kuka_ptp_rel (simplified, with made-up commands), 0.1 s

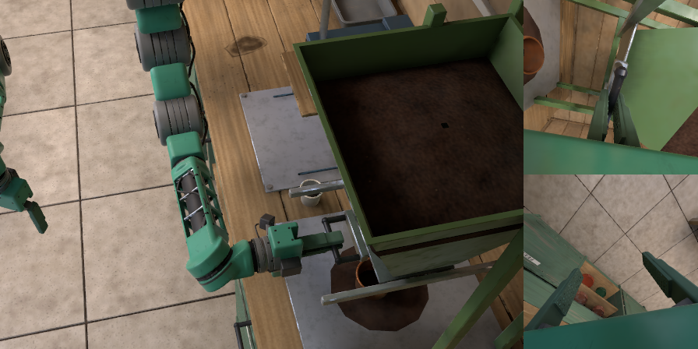R joints -35 -8 59 61 122 146 157, 401 44 123, 0 0 -100, 0 -100 0, 104. L joints 31 5 30 66 57 106 136, 323 714 252, -48 87 0, 0 0 100, 10. Torso joints 521. Base. Camera 874 704 1177, -57 -15 -81, -28 96 1

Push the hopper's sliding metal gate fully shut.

R: PTP_REL {A1 -0.01, A2 0.06, A3 -0.03, A4 -0.03, A5 0.02, A6 -0.02, A7 0.02}
L: PTP_REL {A1 0.41, A2 0.13, A3 -0.06, A4 -0.07, A5 0.33, A6 -0.55, A7 0.27}
L: GRIP(0.0)
